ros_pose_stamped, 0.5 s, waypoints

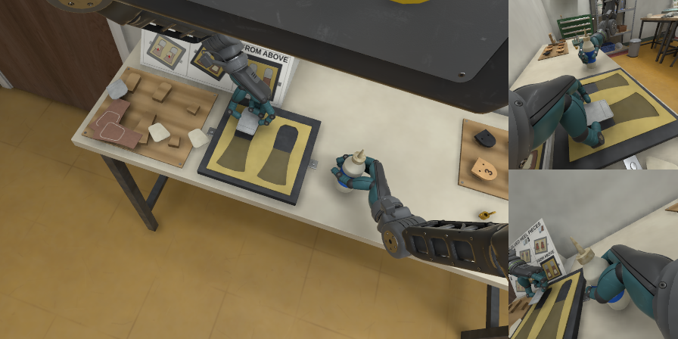R 180 -125 54, 20 89 -41, 97 -22 0, 12, tips 15 32 122, 21 59 124, 4 60 123, -12 66 122. L 226 118 35, -42 -4 -91, -3 100 -3, 28, tips 16 -17 107, 16 -77 108, 6 -44 66, -10 -42 59. Base. Camera -280 -44 793, 45 12 -88, 35 -93 5
right_pose: {position: {x: 0.1797, y: -0.1254, z: 0.0542}, orientation: {x: -0.656, y: -0.522, z: -0.426, w: 0.340}}
right_gripper: {position: 0.0123}
right_thumb: {thumb_x: 0.0153, thumb_y: 0.0323, thumb_z: 0.1225}
right_index: {index_x: 0.0211, index_y: 0.0589, index_z: 0.1237}
right_middle: {middle_x: 0.0044, middle_y: 0.0602, middle_z: 0.1234}
right_ring: {ring_x: -0.0121, ring_y: 0.0661, ring_z: 0.1218}
left_pose: {position: {x: 0.2264, y: 0.1178, z: 0.0347}, orientation: {x: 0.013, y: -0.976, z: 0.018, w: 0.215}}
left_gripper: {position: 0.0282}
left_thumb: {thumb_x: 0.0163, thumb_y: -0.0171, thumb_z: 0.1069}
left_index: {index_x: 0.0160, index_y: -0.0768, index_z: 0.1076}
left_middle: {middle_x: 0.0062, middle_y: -0.0438, middle_z: 0.0657}
left_ring: {ring_x: -0.0098, ring_y: -0.0418, ring_z: 0.0585}
base: {forward: 0.0000, left: 0.0000, turn_left: 0.000}

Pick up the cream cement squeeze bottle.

right_pose: {position: {x: 0.1800, y: -0.1254, z: 0.0546}, orientation: {x: -0.659, y: -0.519, z: -0.427, w: 0.338}}
right_gripper: {position: 0.0000}
right_thumb: {thumb_x: 0.0166, thumb_y: 0.0438, thumb_z: 0.1190}
right_index: {index_x: 0.0208, index_y: 0.0525, index_z: 0.1220}
right_middle: {middle_x: 0.0044, middle_y: 0.0608, middle_z: 0.1235}
right_ring: {ring_x: -0.0124, ring_y: 0.0616, ring_z: 0.1201}
left_pose: {position: {x: 0.2250, y: 0.1215, z: 0.0247}, orientation: {x: 0.019, y: -0.974, z: 0.019, w: 0.224}}
left_gripper: {position: 0.0134}
left_thumb: {thumb_x: 0.0162, thumb_y: -0.0198, thumb_z: 0.1063}
left_index: {index_x: 0.0169, index_y: -0.0728, index_z: 0.1063}
left_middle: {middle_x: 0.0062, middle_y: -0.0436, middle_z: 0.0658}
left_ring: {ring_x: -0.0098, ring_y: -0.0419, ring_z: 0.0584}
